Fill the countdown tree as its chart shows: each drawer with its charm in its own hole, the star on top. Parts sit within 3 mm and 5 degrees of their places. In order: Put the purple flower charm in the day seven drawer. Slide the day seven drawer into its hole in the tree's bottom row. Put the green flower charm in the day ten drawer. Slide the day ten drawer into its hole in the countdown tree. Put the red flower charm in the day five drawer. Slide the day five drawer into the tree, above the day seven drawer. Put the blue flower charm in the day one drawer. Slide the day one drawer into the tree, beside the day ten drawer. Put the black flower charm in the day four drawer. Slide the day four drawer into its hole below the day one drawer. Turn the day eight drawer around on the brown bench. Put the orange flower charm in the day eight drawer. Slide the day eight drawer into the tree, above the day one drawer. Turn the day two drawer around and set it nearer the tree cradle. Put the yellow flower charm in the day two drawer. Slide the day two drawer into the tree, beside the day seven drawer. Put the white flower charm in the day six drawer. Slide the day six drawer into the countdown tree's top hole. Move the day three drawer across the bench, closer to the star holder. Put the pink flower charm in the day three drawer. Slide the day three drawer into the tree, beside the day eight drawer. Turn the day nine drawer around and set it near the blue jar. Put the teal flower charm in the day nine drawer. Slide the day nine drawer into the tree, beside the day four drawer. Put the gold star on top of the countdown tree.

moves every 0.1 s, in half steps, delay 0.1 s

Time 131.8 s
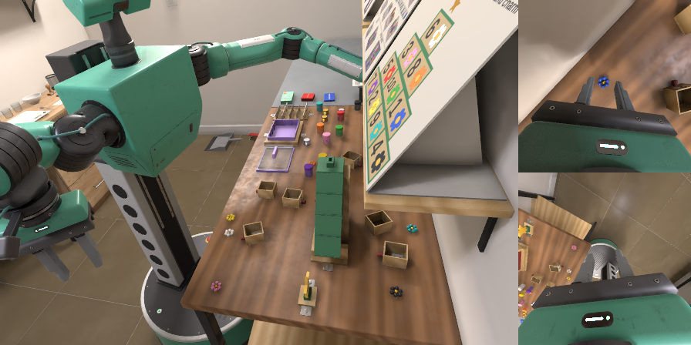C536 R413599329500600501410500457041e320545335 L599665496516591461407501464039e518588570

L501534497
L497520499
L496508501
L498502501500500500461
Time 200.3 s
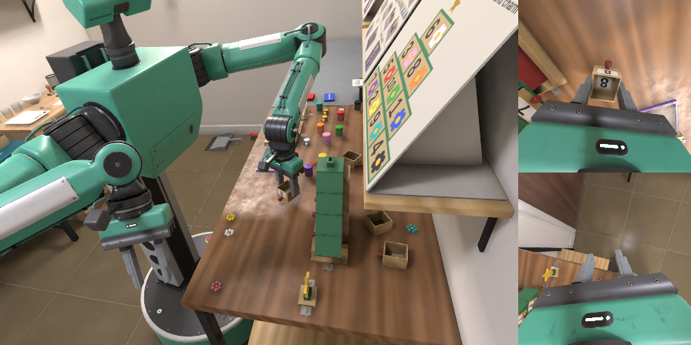C536 R436616333507591458401500485040e351576312 L498661439500600500439500579047e530575521

L495496503500566500500
L495496503500566500500e499488496
L494496502500566500500
L496496501499562498500
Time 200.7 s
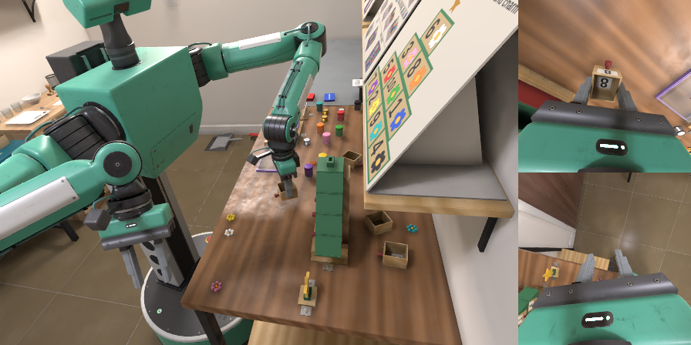C536 R436616333507591458401500484040e351576312 L497661439500600500484500599047e530574521

L497500502499548498500
L499508503500532500500
L499526503500516500500
L499542503500506500500
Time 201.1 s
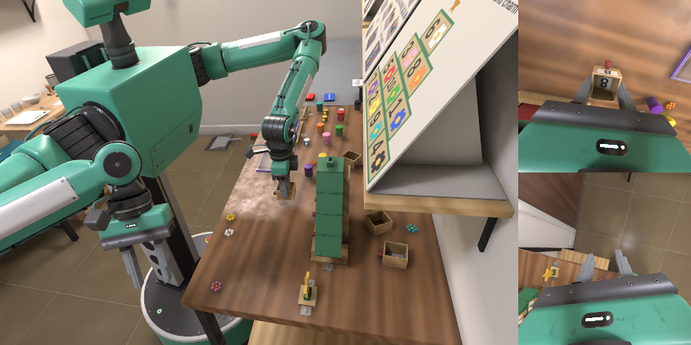C536 R436616333507591458401500485040e351576312 L497661439500600500521500598047e530574520

L498538504
L499524503
L498510501
L498502501500500500513
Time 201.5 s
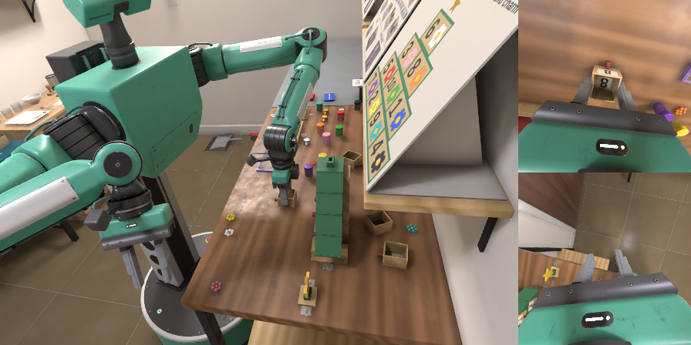C536 R436616333507591458401500484040e351576312 L497669439500600500524500597047e530579519

hold
hold
hold
hold
hold
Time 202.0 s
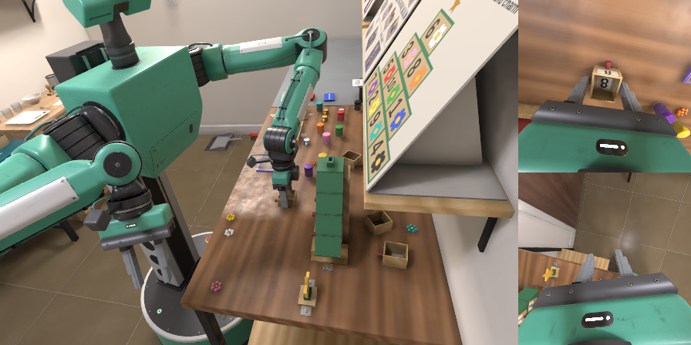C536 R436616333507591458401500485040e351576312 L497670439500600500524500597060e530579519

L499480503
L501464504
L503460512497494499500e499472520
L508464526500488500479
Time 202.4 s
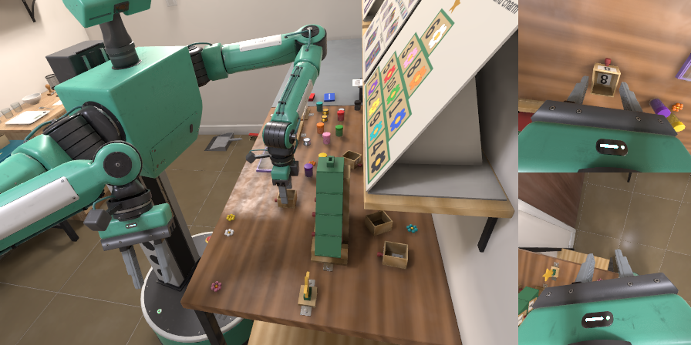C536 R436616333507591458401500485040e351576312 L497665440500600500523500597060e530577520

L520466556500480500500
L532470584500474500500
L538476604500474500500
L541480612500476500500e474488628
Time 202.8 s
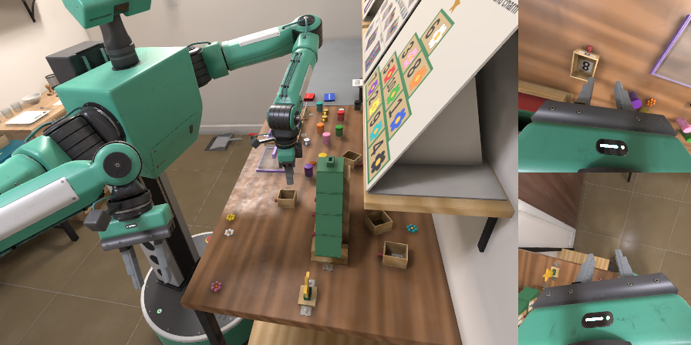C536 R436616332507591459401500484040e351576312 L501659450500600500510500600039e529572534

L547492610500478500500e465494629
L555504605500480500500e459504616
L561514596501482502500
L561520582502482499500
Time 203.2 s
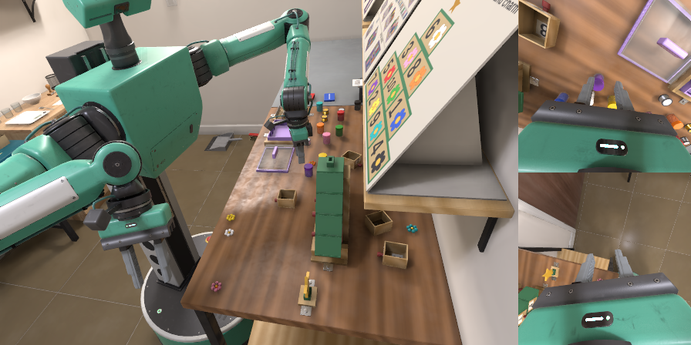C536 R436616333507591458401500484040e350576312 L512657474500600499493501600039e521571562

L545524557502486499500
L525522531502490499500
L511512512
L502502503
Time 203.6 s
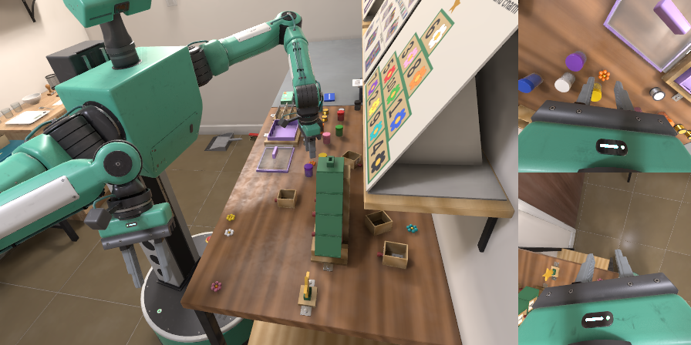C536 R436616333507591458401500485040e351576312 L522662487500600500481500598039e515575574

hold
hold
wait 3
L497498499
hold
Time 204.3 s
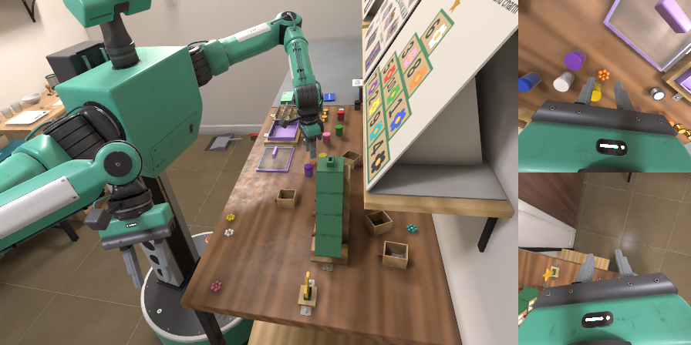C536 R436616333507591458401500484040e351576312 L522662487501600500481500598039e515575574

hold
hold
L498510501
L499524498498500501500
L499536498
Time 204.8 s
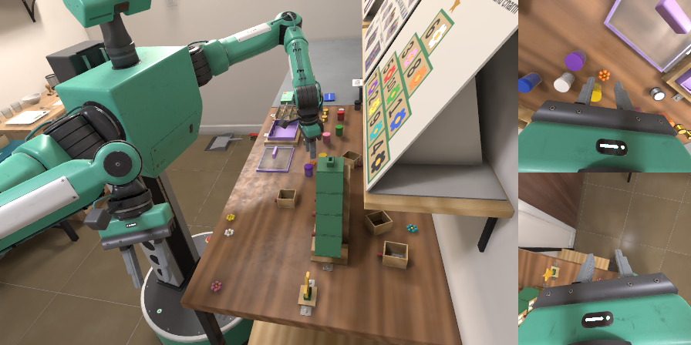C536 R436616333507591458401500484040e351576312 L522663487501600500482500598039e515575574

L499542498e511510483
L500536500500500500500e509512484
L500522500e507508488
L498510501e502508496
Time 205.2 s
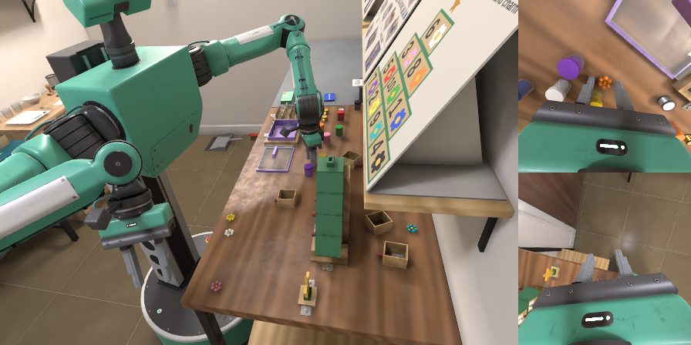C536 R436616333507591458401500485040e351576312 L522672487500600500482500598039e517578571

L498502501500500500461e502502496
hold
hold
hold
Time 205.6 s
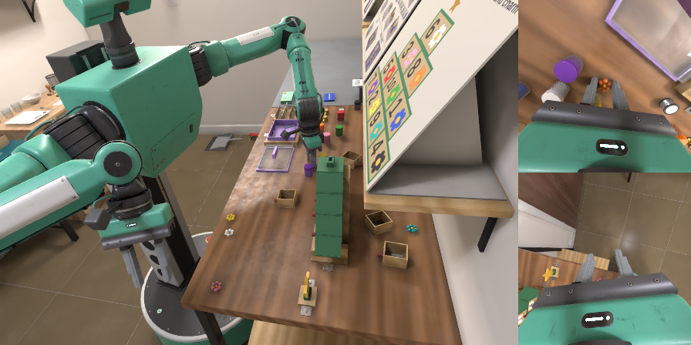C536 R436616333507591458401500484040e351576312 L522673487500600500481500598027e517579571

L498496501
L498484501
L498470501
L493458497500494500500
L483450489500484500500
